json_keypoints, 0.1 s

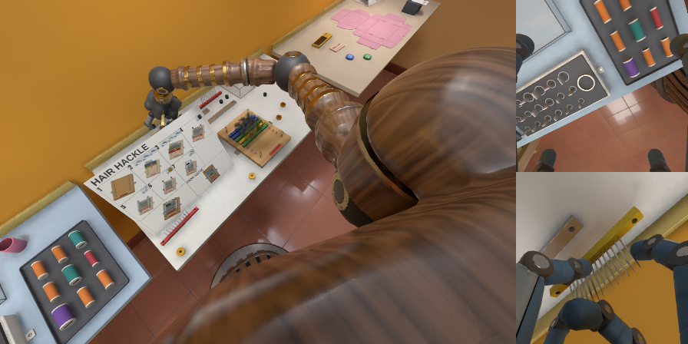R 858 -42 108, 45 19 -87, 83 27 49, 0, tips 0 -30 178, 59 0 181, 0 -26 114, -59 0 181. L 413 621 336, 0 0 -100, 50 -87 0, 195, tips 0 110 179, 110 0 179, 0 -110 179, -110 0 179. Base. Camera 90 -34 766, 40 -27 -88, -56 -83 0
{"right": {"points": [803.9, -65.2, 212.7, 850.0, -45.2, 103.3, 866.6, -39.7, 113.1], "thumb": [0.0, -29.6, 178.4], "index": [58.5, -0.1, 181.2], "middle": [0.0, -25.9, 113.5], "ring": [-58.8, -0.3, 181.1]}, "left": {"points": [413.1, 621.6, 455.7, 467.0, 527.8, 336.2, 359.5, 714.5, 335.3], "thumb": [0.0, 109.7, 178.8], "index": [109.8, 0.0, 178.8], "middle": [0.0, -109.8, 178.8], "ring": [-109.8, 0.0, 178.8]}, "base": [0.0, 0.0, 0.000]}

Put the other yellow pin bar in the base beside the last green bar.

{"right": {"points": [796.9, -109.0, 214.4, 841.0, -87.2, 104.4, 857.6, -81.5, 114.0], "thumb": [0.0, -29.8, 178.5], "index": [47.6, -0.2, 179.7], "middle": [0.0, -26.0, 113.3], "ring": [-47.2, -0.1, 179.3]}, "left": {"points": [413.2, 621.4, 455.8, 467.1, 527.7, 336.2, 359.6, 714.3, 335.5]}, "base": [0.0, -0.2, 0.000]}
